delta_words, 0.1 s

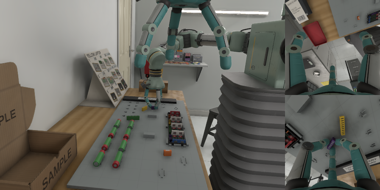R 71 347 1037, 1 100 -4, -33 4 94, 19, tips 0 -18 147, 14 8 147, -15 9 147. L 66 41 399, 0 100 0, -7 0 100, 142, tips 0 82 147, 71 -41 147, -71 -41 147. Base. Camera 376, 1 27 96, 100 -3 0

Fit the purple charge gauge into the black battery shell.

R right 0 tipaway 0 close 7t500503500i498499500m503498500 L right 0 B500500500
